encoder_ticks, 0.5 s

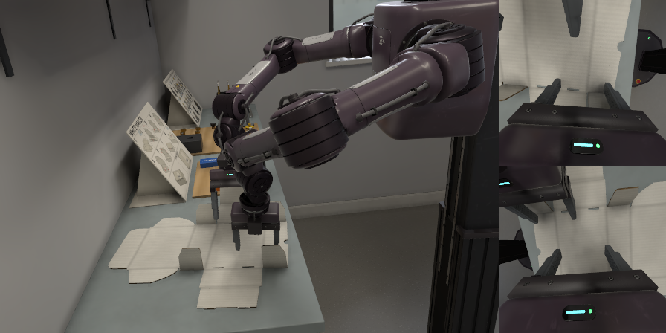R joints 83 25 -105 85 -53 5 61, 502 -2 952, 0 36 -93, 100 -1 0, 84. L joints 79 36 -108 101 -56 -10 60, 439 86 910, 5 -20 -98, -100 1 -5, 83. Torso joints 851. Base. Camera 357 945 1476, 9 -92 -38, -99 -6 -8
2991,2328,851,3018,1448,2108,2742,84,2949,2458,821,3192,1416,1931,2732,83,851,0,0,2048

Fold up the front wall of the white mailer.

2894,2266,821,2895,1529,2094,2678,84,2964,2454,787,3295,1336,1821,2846,83,850,0,0,2048
